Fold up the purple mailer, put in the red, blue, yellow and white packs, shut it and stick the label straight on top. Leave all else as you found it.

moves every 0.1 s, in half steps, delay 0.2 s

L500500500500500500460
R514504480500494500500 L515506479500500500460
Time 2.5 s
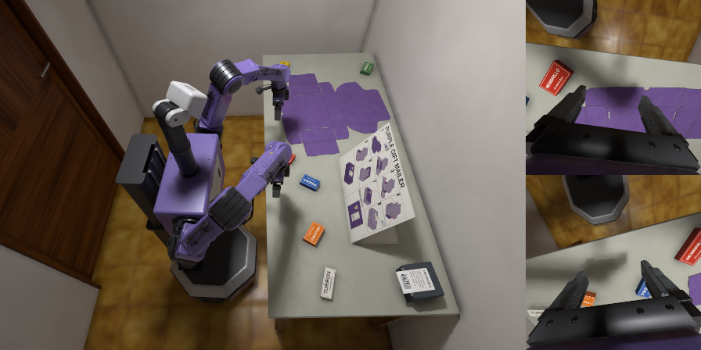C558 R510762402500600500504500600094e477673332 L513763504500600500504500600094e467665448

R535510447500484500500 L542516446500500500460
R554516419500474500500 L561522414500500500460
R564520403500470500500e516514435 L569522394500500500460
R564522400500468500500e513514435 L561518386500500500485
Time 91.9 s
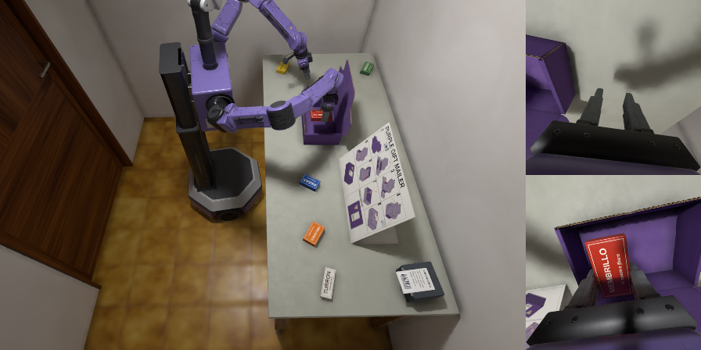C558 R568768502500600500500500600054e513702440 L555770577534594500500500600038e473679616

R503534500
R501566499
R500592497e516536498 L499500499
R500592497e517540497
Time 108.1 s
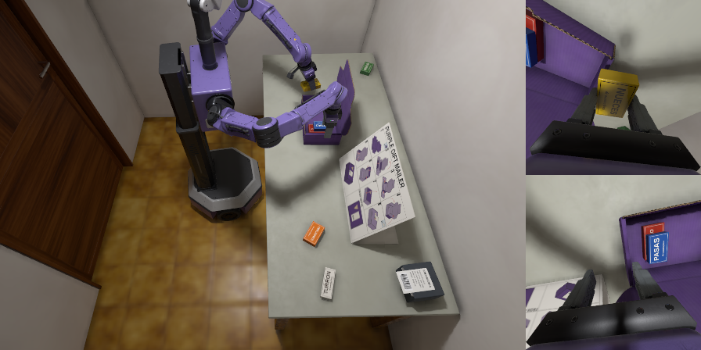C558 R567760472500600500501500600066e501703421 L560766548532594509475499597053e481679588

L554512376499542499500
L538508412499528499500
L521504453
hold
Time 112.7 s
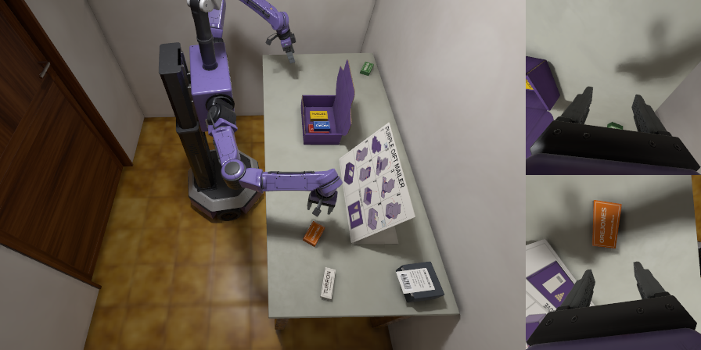C558 R552773376500600500402500518070e472733396 L533760606535594499501501600071e442687643

hold
R501500499500500500500
L499500501
hold
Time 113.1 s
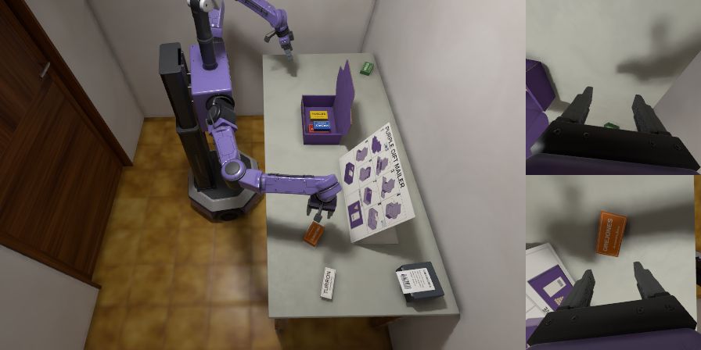C558 R552774375500600500401500517070e472732396 L533760607534594500501500600071e441688644

hold
B499500500
B493500500
B481500500
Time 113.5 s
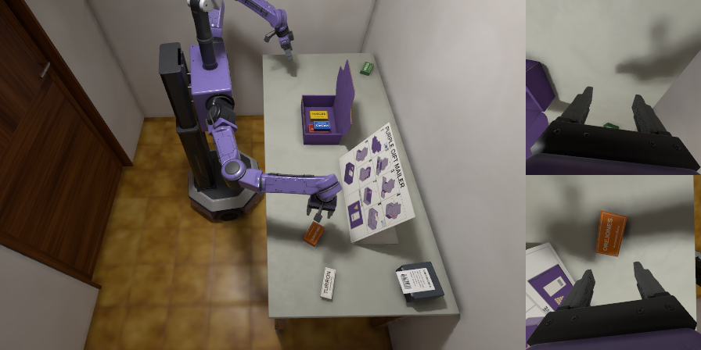C558 R552774375500600500401500517070e472732396 L532760607534594500501500600071e441688644

B468500499
B456500499
B447500500
B440500500
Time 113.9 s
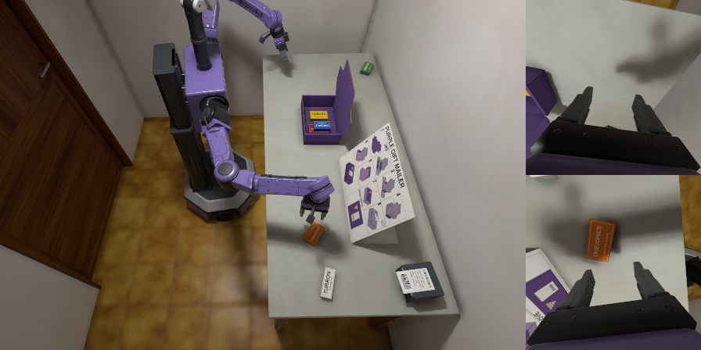C558 R537774372500600500401500517070e459732394 L518760604534594500501500600071e429688642

B437500500
B437500500
B440500500
B447500500
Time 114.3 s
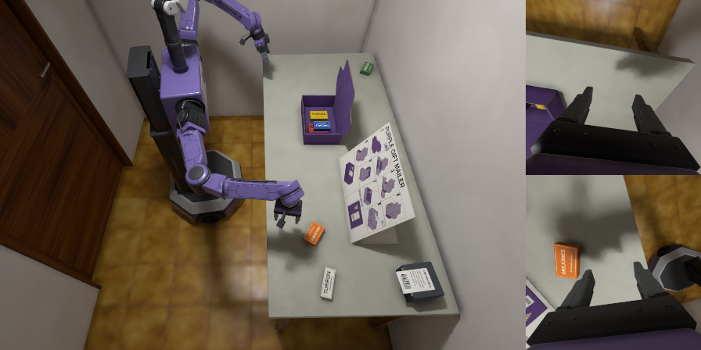C558 R510773368500600500401500517070e433732390 L491760600534594500501500600071e403688638

B456500499
B468500499
B481500500
B493500499
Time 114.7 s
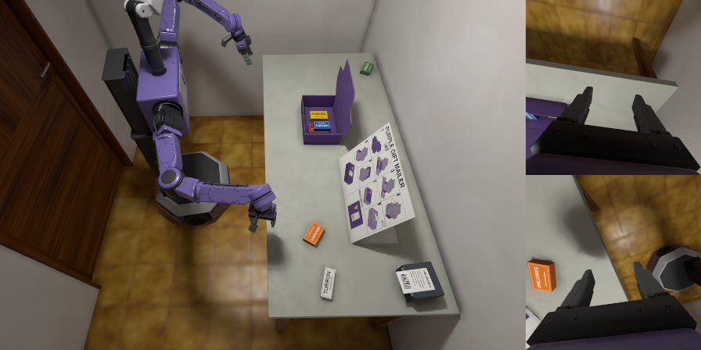C558 R493773365500600500401500517070e414732386 L475759597534594500501500600071e384688635

B500500491
B501500478
R499502499 L501500499 B501500465
R493500496 B500500453
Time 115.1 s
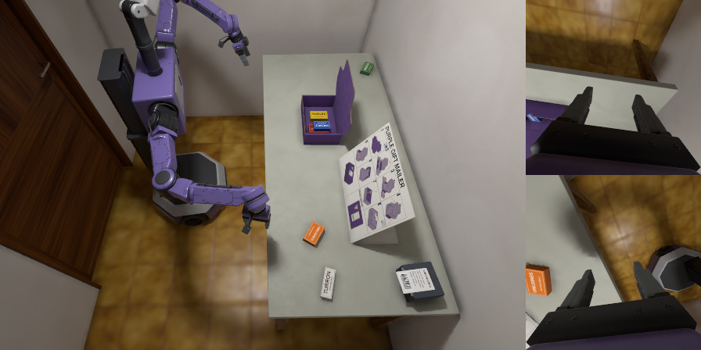C558 R487774360500600500402500521070e409732385 L477760592534594498505500600071e386688634

L499498496 B500500443
B500500435
R499500499 L501500499 B500500429
B500500425
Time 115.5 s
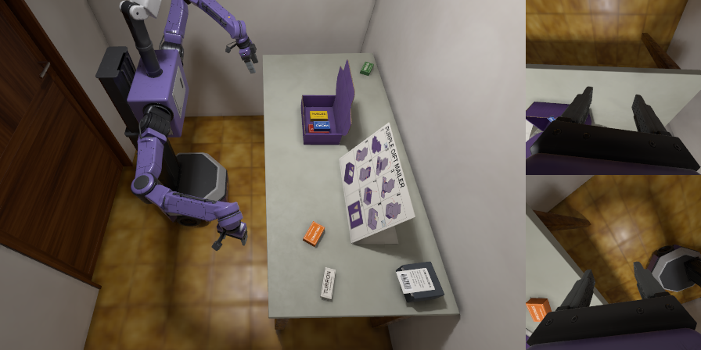C558 R462774344500600500406500535070e387733380 L487760575533594493520500598071e405688629

B500500423
B500500423
L500500500 B500500425
B500500430
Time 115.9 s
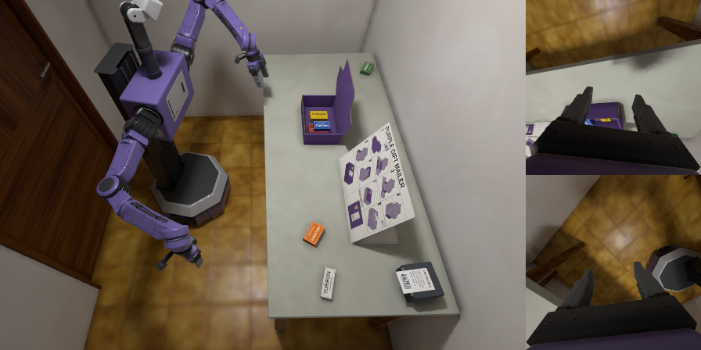C558 R415774325500600500418500558070e356733379 L499760542531594485544500590071e430688617

B500500437
B500500446
R501498501 B500500456
L500500503 B500500468
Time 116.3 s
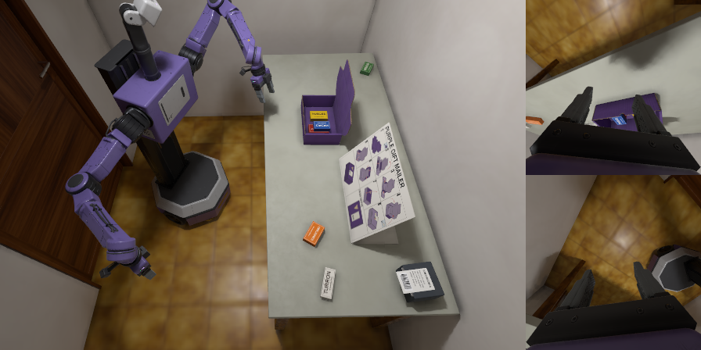C558 R380774320500600500430500571070e330733383 L501760518527594480559500581071e449688603

R504498501 B500500480
B501500493
R504500501 L501500504 B506500504
B515500514
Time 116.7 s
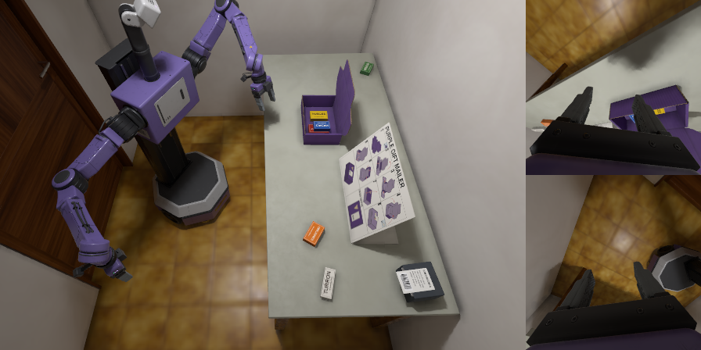C558 R371774319500600500434500575070e322733386 L501760511526594478563500577071e454688597

B526501524
R508502497 L506504500 B536501533
R510502498 B545502539
B553502545
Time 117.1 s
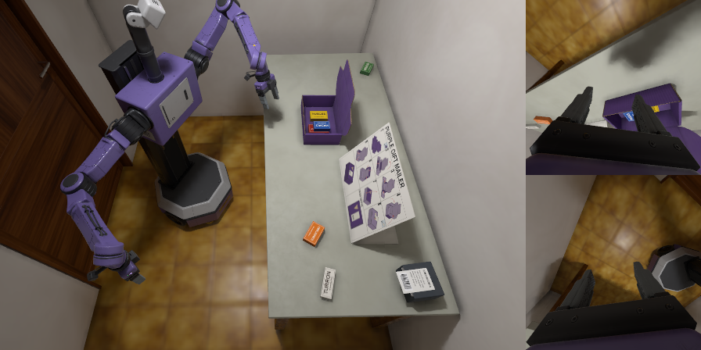C558 R398774314500600500428500570070e339732378 L512759516528594480557500582071e457688599

B559503551
B563503555
B567504558
R501498501 B569504559
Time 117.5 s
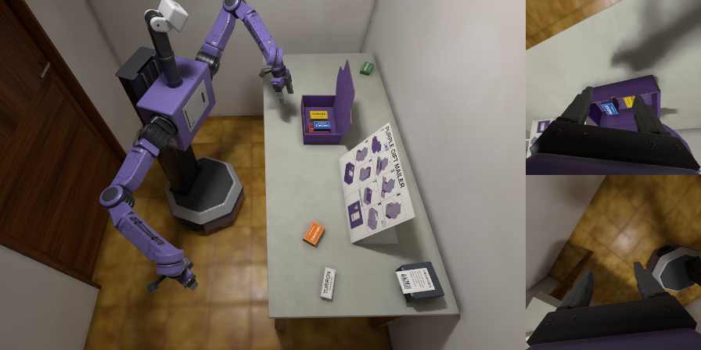C558 R445774311500600500419500559070e382732365 L531760526530594484545500589071e466688601

B568504559
L500502503 B566504556
B563503554
B558503549
